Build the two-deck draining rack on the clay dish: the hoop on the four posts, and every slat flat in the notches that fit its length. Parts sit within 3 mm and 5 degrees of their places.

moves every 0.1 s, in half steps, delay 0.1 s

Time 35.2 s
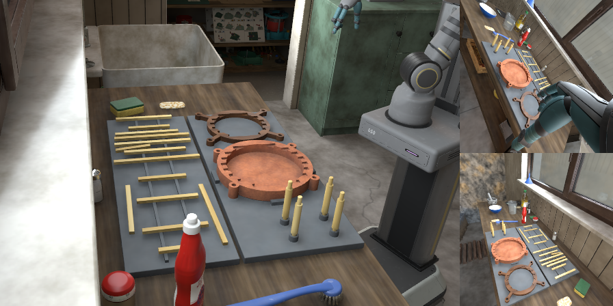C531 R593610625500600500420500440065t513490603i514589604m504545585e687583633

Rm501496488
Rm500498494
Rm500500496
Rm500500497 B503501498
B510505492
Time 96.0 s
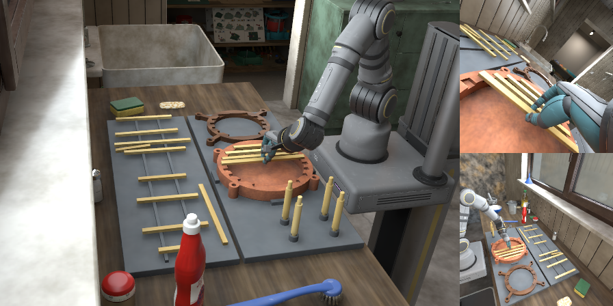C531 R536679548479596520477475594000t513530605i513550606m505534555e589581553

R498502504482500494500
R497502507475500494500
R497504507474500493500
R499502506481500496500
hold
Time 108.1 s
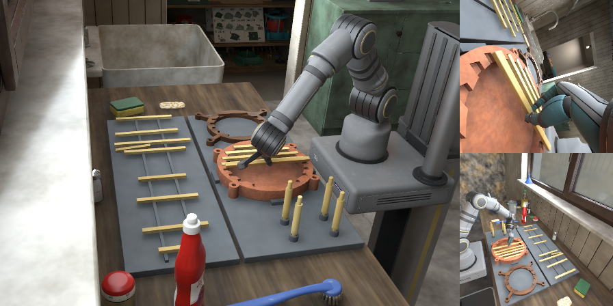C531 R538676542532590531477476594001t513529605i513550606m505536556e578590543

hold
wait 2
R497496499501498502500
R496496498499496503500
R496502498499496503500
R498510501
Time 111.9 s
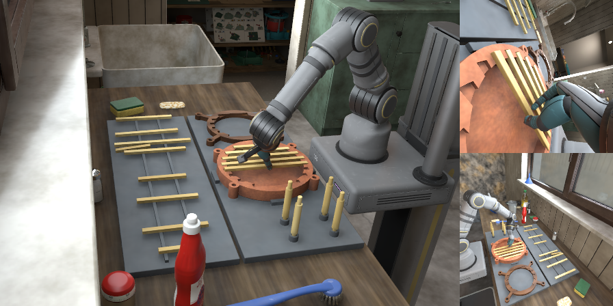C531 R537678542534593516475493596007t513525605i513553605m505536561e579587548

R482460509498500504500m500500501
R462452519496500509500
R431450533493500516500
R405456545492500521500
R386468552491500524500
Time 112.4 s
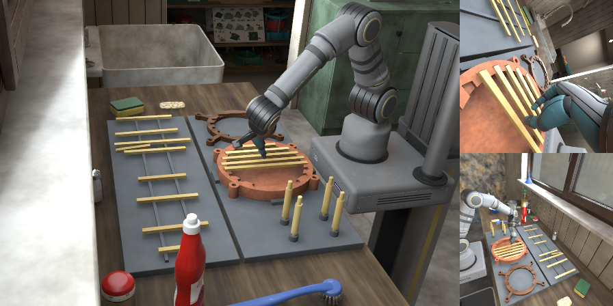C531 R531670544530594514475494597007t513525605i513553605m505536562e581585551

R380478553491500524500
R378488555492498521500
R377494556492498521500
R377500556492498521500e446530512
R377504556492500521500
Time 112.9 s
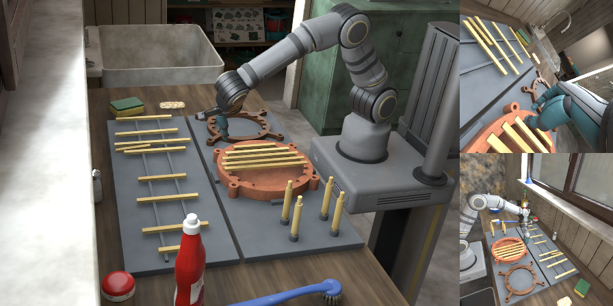C531 R505665555514599508476496597007t513525605i513553605m505536562e574588553

R377510556492500521500
R377514556492498521500
R378522555491498524500
R383528554490498525500
R395538547490498522500
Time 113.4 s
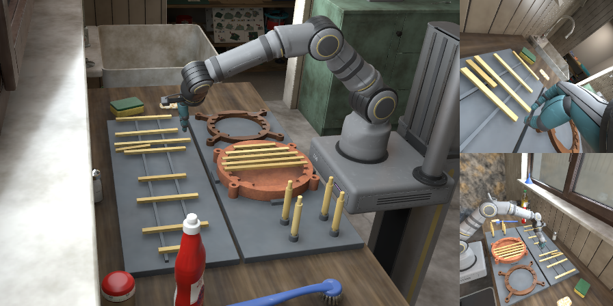C531 R480667566500600502476498597007t513525605i513553605m505536562e561598556

R411542539491498520500
R437544527495498515500
R461540517
R481530507499500506500
R492520503
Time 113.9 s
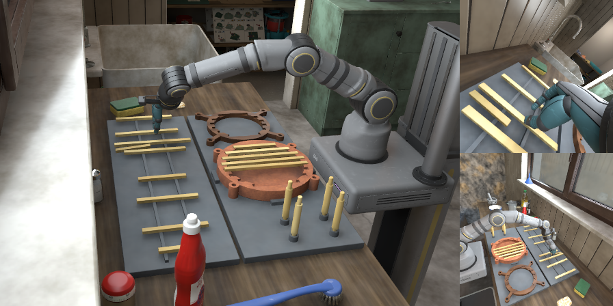C531 R459675575486599497475500597007t513525605i513553605m505536562e551610559

R497510502498500501500
hold
R500500500
hold
hold
hold
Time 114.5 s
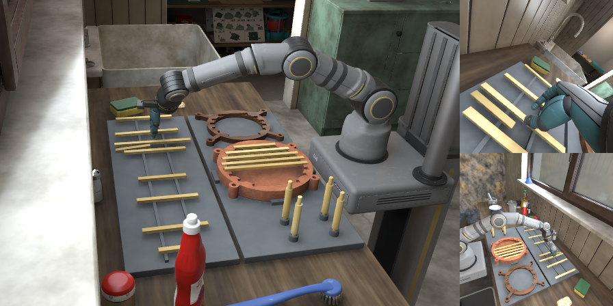C531 R458678575485599496475500597007t513525605i513553605m505536562e550611560

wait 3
R503512501t500498500i500502500
R503526501
R501534502502498499500
R500530500
R500522500
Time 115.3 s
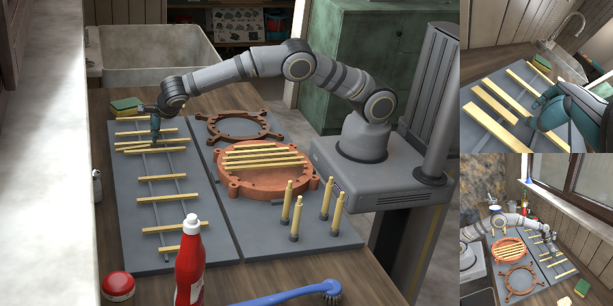C531 R458682575485599496475500597009t512523605i513555605m505536562e549612559

R500516500
hold
hold
hold
Rt500504500i500497500
Rt500507500i500495500
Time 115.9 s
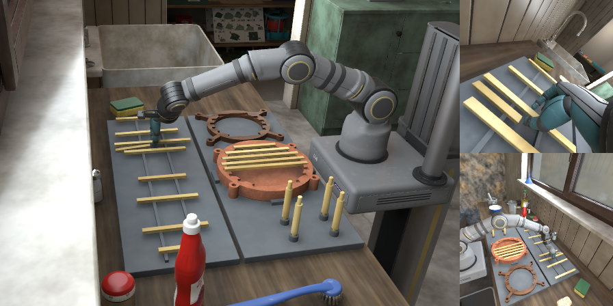C531 R458685575486599496474500597010t512523605i513555605m505536562e549614559

Ri500495500
Rt500506500i500494500
Rt500502499i500498499
Rt501506498i501494498m500500499
Rm500500497
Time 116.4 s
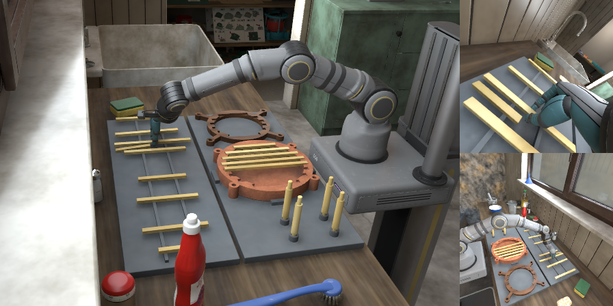C531 R458685575486599496474500597002t512529605i513550606m505536562e549614559

R500496500t501507498i501494498
R500488500m500500497
R503474501m500500497
R508462497501500502500
R524450490
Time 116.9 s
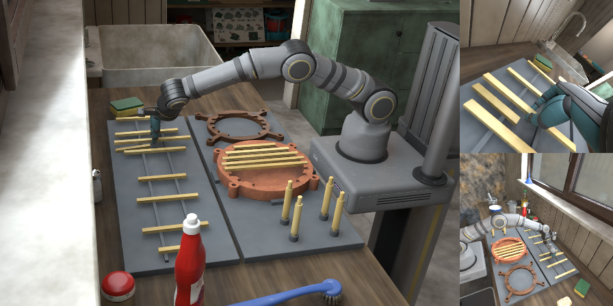C531 R458683575485599496474500597001t513529605i513550605m505537559e549613559

R543444478504500502500m500500498
R567446468507502500500
R585454459510502501500
R598462453510500501500
R603470450508500502500
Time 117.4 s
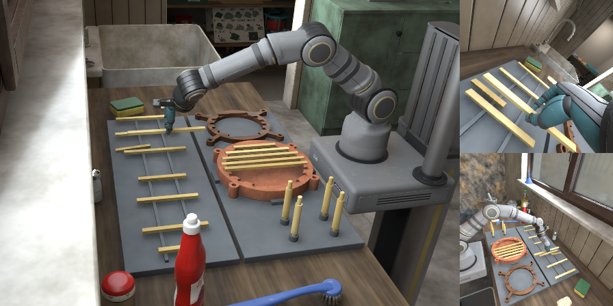C531 R471671569484599501475495597001t513529605i513550605m505537556e559600555

R605476449508500502500
R605482449508500502500e570450499
R606486451507500500500
R608490449507500500500
R606494448509502499500
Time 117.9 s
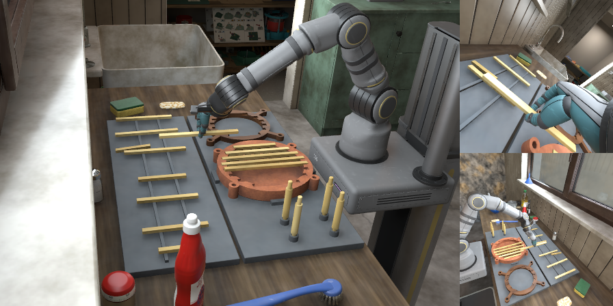C531 R494667558482598507474489596001t513529605i513550605m505537556e575587553

R606498448509502499500
R605502449508502502500
R605504449508500502500
R606508448508500502500
R605514449509500499500
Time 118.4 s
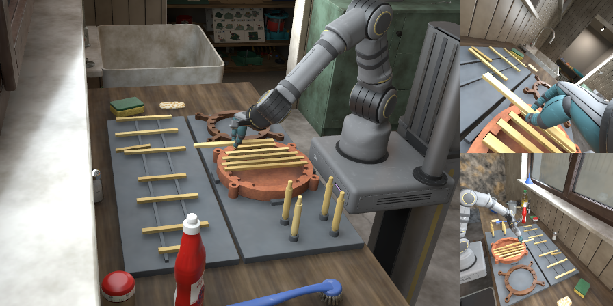C531 R515667548480597512475483595001t513529605i513550605m505537556e587582554

R600522452510500501500
R590528456510500501500
R570534466
R551536475
R528530488502502499500
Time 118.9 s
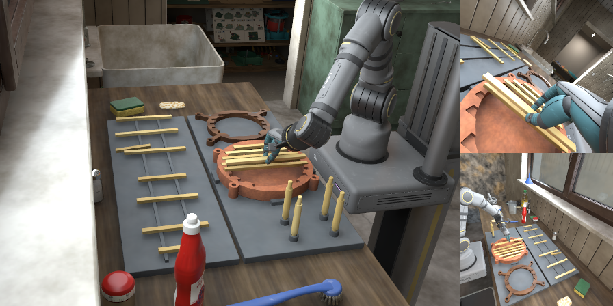C531 R538672537479596519475476594001t513529605i513550605m505537556e592581551

R513522494
R503512498
hold
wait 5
R497500502
hold
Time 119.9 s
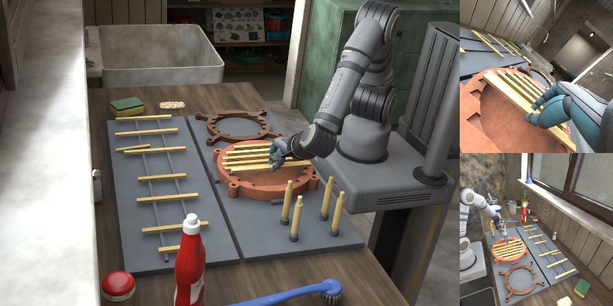C531 R540676536479596520476476594001t513529605i513550605m505537556e591583548

hold
hold
Rm499498500
hold
hold
Rm500499499
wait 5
R496504500
R494510501
R496512500
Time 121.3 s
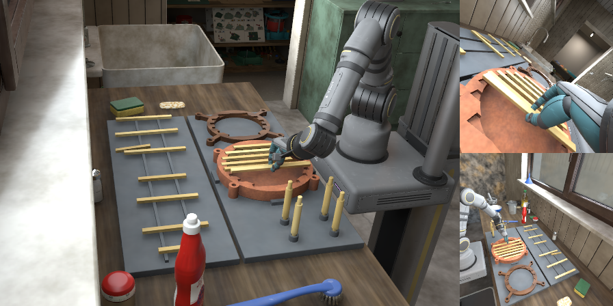C531 R540676536479596520476476594000t513529605i513550605m505534555e591583548

R497510499
R499506498
R500504500
R500504500
R500504500499502498500
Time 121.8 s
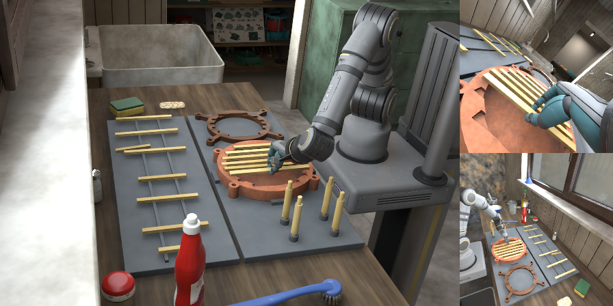C531 R539678535479596520476476594000t513529605i513550605m505534555e590584546

R498502501491502496500
R498502504482500494500
R497502507475500494500
R498504508474500493500
R497502507481500496500
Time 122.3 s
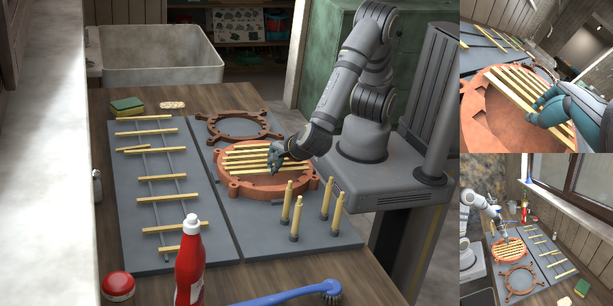C531 R539679536482598512476484596000t513530604i513550605m505534555e591582549

hold
hold
hold
Rt501504499i501495499m500500499
Rt500501500i500498500
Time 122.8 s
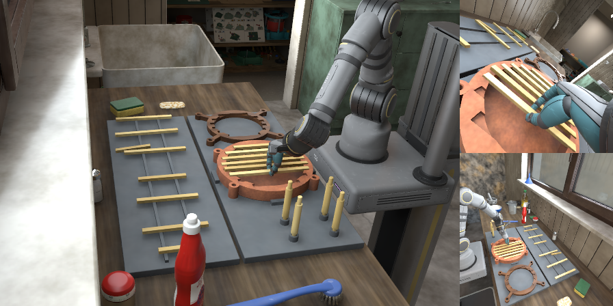C531 R539680536484599503475493597000t513530604i513550605m505534555e592581552

Rt500499500i500501500m500500501
Rt500499500m500500501
Rt500498500i500502500
Ri500502500
hold
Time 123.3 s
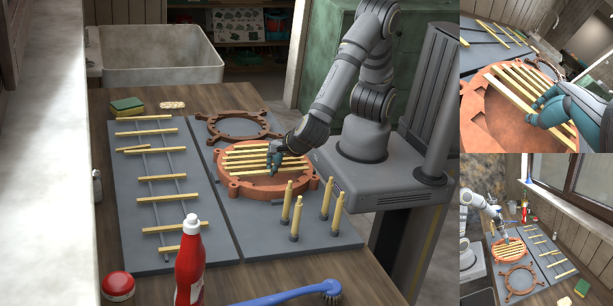C531 R539680536484599503475493597003t513528605i513552606m505534555e592581552

hold
hold
hold
Rt500499500m500500502
hold
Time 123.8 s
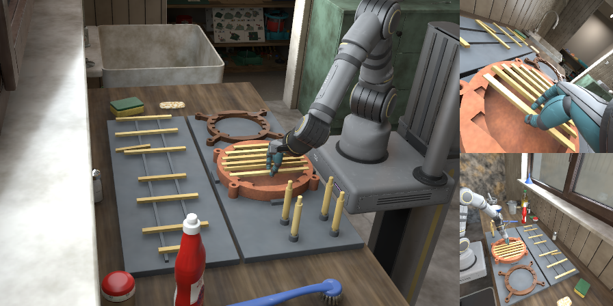C531 R539680536484599503475493597004t513527605i513554606m505534555e592581552

R498498501m500502504
R498496501m500501503
R498492501
R498482501m500500502
R498472504t500499500
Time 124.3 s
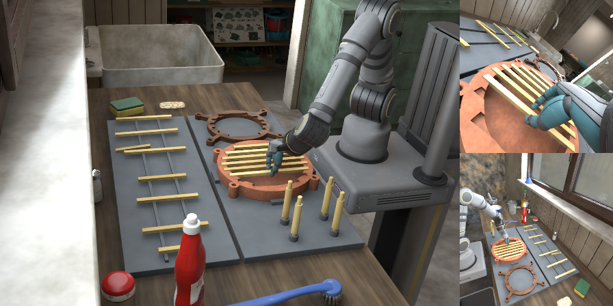C531 R539679536484599503475493597006t513526605i513554606m505535559e592581553

R482460513
R463454523499500498500m500501501
R435456540
R413462554497498499500m500501501
R400470562m500501501
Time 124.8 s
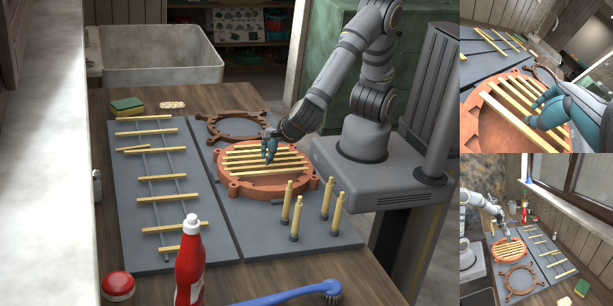C531 R534671539484599503475493597007t512525605i513554606m505536561e594579557

R395478566497498499500
R395484566
R394488568498498501500
R394492568498498501500
R393496567
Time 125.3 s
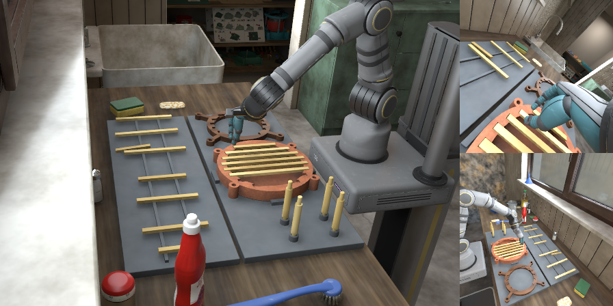C531 R511666553485599501474495597007t512525605i513554606m505537562e588581558

R393500567497500502500
R393502567
R395506566497498502500
R395508566
R394512564497498499500
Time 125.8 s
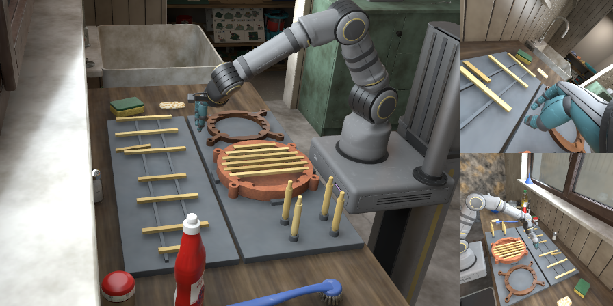C531 R488666567485599499474497596007t512525605i513554606m505537562e574587557

R394514564
R394520564497498499500
R398526563497498502500
R407534558497498502500
R417538549
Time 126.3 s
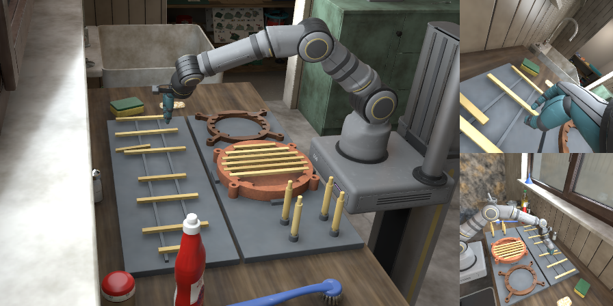C531 R465669582486599497473499596007t512525605i513554606m505537562e556601561

R440540535
R462538522
R481528512498500501500
R492518505
hold
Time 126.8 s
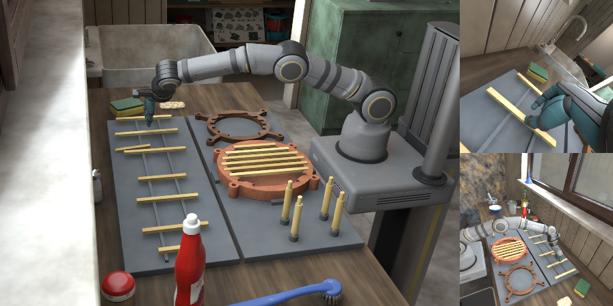C531 R453677589486599496472500596007t512525605i513554606m505537562e546617566

hold
hold
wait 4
R502498499
hold
hold
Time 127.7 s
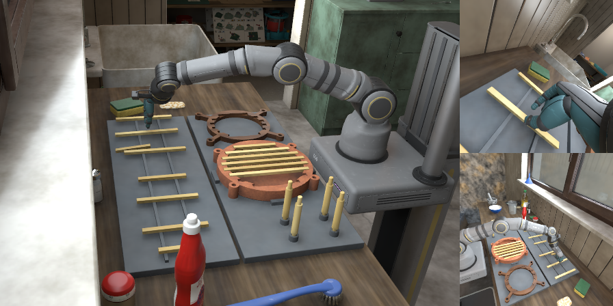C531 R452678589486599496472500596007t512525605i513554606m505537562e546618566

hold
R500514500t500498500i499501500
R498526501501498502500
R498532501
R498530501
R501522502500500500500
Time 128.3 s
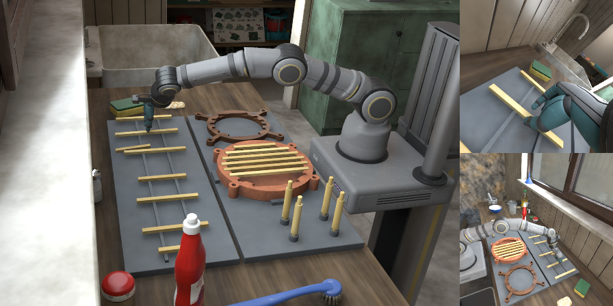C531 R452682589485599496472500596009t512524605i513555606m505537562e546619565

R501516502
hold
hold
hold
R500500500t501505500i501496500
Rt501507500i501493500
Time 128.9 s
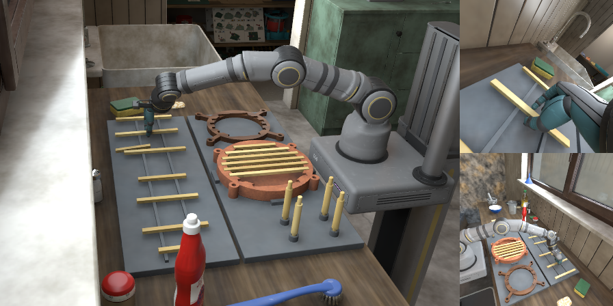C531 R452685589485599496472500596010t512523605i512555606m505537562e545620565

hold
Rt500506500i501493500
Rt500504499i501495499
Rt500506498i501493497m500500498
Rm500500497
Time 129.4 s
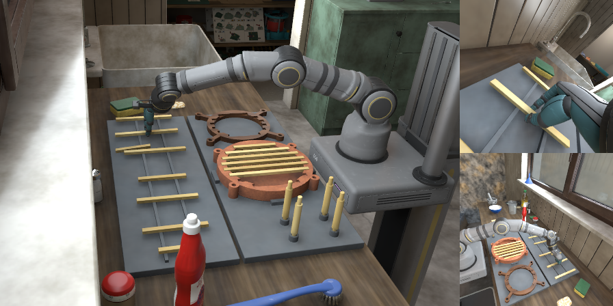C531 R452685589485599496472500596002t513528605i513550607m505537562e545620565

R500494500
R501488502m500500497
R502474499
R507462496
R523452483503500501500t501506498m500500498
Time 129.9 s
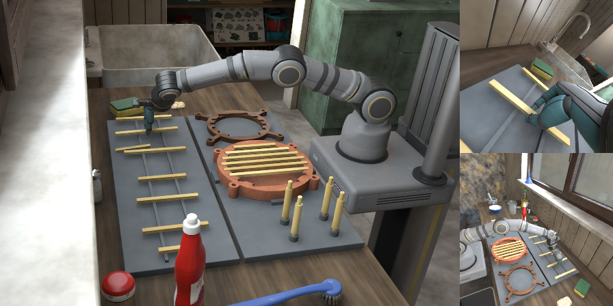C531 R452683589485599496472500596002t513528605i513549605m505537558e546619565

R543448471
R567448456506500501500
R586454444508502502500
R596462435508502502500
R603470431508502502500
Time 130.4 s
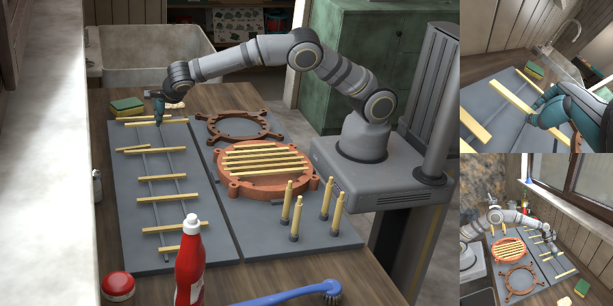C531 R462673582484599499472496596002t513528605i513549605m505537556e555604559

R605478430507502500500e578434475
R605482430507502500500
R605486430507502500500
R604488428507502500500
R605492427507502500500
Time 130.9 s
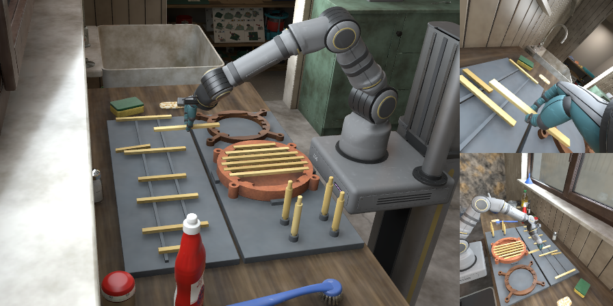C531 R485667567482598505473490596002t513528605i513549605m505537556e572589553

R604494428507502500500
R604498428508502502500
R604500428507502500500
R605504430507502500500
R605506427507502500500
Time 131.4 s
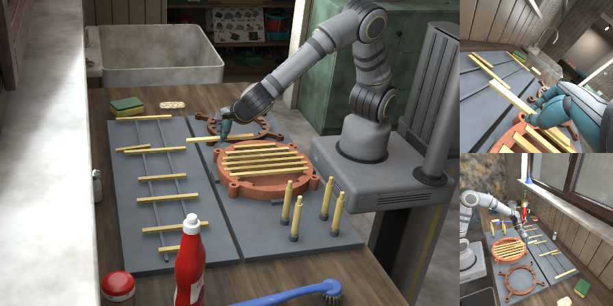C531 R506666553480598510474485595002t513528605i513549605m505537556e585583552

R604510428508502502500
R602516429508500502500
R595522434508502502500
R586528442507502500500
R567532453507502500500
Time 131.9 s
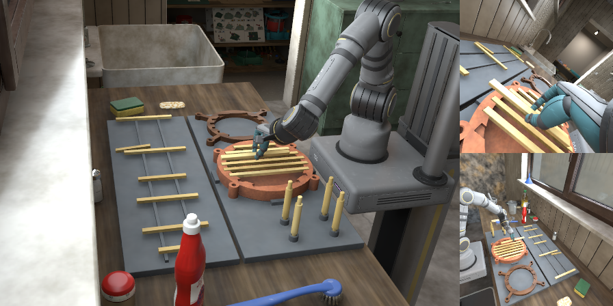C531 R529669538479596516475479595002t513528605i513549605m505537556e592582550

R548532468
R528528480
R512520493
R503512498
hold
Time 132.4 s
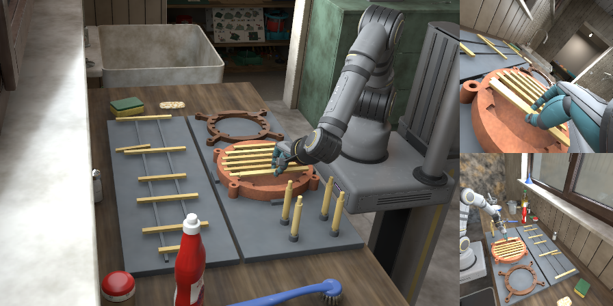C531 R541675529478596520476475594002t513528605i513549605m505537556e592584544

hold
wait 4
R498500504
hold
hold
R498498501
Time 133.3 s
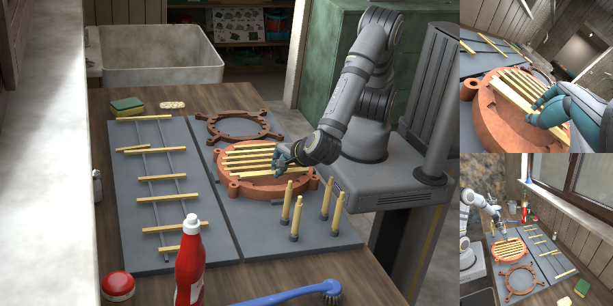C531 R541676529478596519476475594002t513528605i513549605m505537556e592584543

hold
hold
Rt502507498i501495498m499498500
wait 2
Rt500506498i500495499m500499499
hold
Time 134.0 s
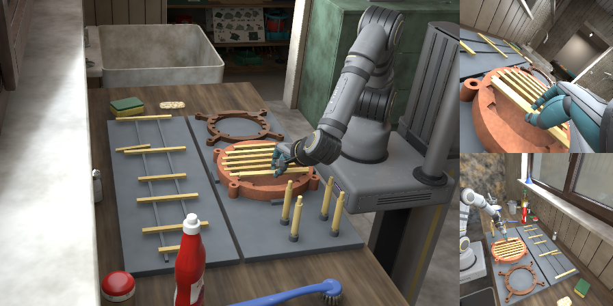C531 R541676529478596519476475594001t514529605i514549605m504535557e592584543

hold
hold
hold
hold
R497500502501496497500
R495502503501492494500
